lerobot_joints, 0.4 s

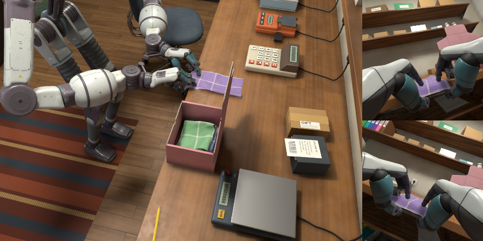R joints 29 41 -56 113 -64 -34 106, 577 -27 745, 63 38 -68, 69 14 71, 21, tips 21 30 153, 22 88 155, 9 54 93. L joints 28 39 -60 114 -68 -53 115, 569 47 746, 72 -29 -63, -68 -13 -72, 22, tips 21 -28 153, 22 -88 154, 9 -54 93. Torso joints 477. Base. Camera 1005 -1024 1743, -28 60 -75, 91 42 0
{"right_j1.pos": 29.2, "right_j2.pos": 40.9, "right_j3.pos": -56.0, "right_j4.pos": 113.3, "right_j5.pos": -63.9, "right_j6.pos": -34.5, "right_j7.pos": 105.6, "right_grip.pos": 17, "right_thumb_x.pos": 21.5, "right_thumb_y.pos": 30.2, "right_thumb_z.pos": 153.5, "right_index_x.pos": 22.4, "right_index_y.pos": 88.1, "right_index_z.pos": 155.1, "right_middle_x.pos": 8.6, "right_middle_y.pos": 54.4, "right_middle_z.pos": 92.6, "left_j1.pos": 28.5, "left_j2.pos": 38.9, "left_j3.pos": -60.1, "left_j4.pos": 113.5, "left_j5.pos": -68.0, "left_j6.pos": -52.6, "left_j7.pos": 114.7, "left_grip.pos": 19, "left_thumb_x.pos": 21.4, "left_thumb_y.pos": -28.4, "left_thumb_z.pos": 153.0, "left_index_x.pos": 22.2, "left_index_y.pos": -87.9, "left_index_z.pos": 154.4, "left_middle_x.pos": 8.8, "left_middle_y.pos": -54.2, "left_middle_z.pos": 92.7, "t1.pos": 477.3, "forward.pos": 0.0, "left.pos": 0.0, "turn_left.pos": 0.0}

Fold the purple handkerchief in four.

{"right_j1.pos": 29.4, "right_j2.pos": 41.1, "right_j3.pos": -56.1, "right_j4.pos": 114.0, "right_j5.pos": -62.9, "right_j6.pos": -34.7, "right_j7.pos": 104.7, "right_grip.pos": 8, "right_thumb_x.pos": 21.5, "right_thumb_y.pos": 37.4, "right_thumb_z.pos": 153.5, "right_index_x.pos": 23.8, "right_index_y.pos": 78.6, "right_index_z.pos": 155.2, "right_middle_x.pos": 8.5, "right_middle_y.pos": 54.5, "right_middle_z.pos": 92.7, "left_j1.pos": 28.4, "left_j2.pos": 39.1, "left_j3.pos": -59.9, "left_j4.pos": 114.3, "left_j5.pos": -67.5, "left_j6.pos": -52.8, "left_j7.pos": 114.0, "left_grip.pos": 13, "left_thumb_x.pos": 21.5, "left_thumb_y.pos": -33.0, "left_thumb_z.pos": 153.0, "left_index_x.pos": 23.4, "left_index_y.pos": -81.9, "left_index_z.pos": 154.4, "left_middle_x.pos": 8.8, "left_middle_y.pos": -53.6, "left_middle_z.pos": 92.2, "t1.pos": 477.3, "forward.pos": 0.0, "left.pos": -0.1, "turn_left.pos": 0.0}
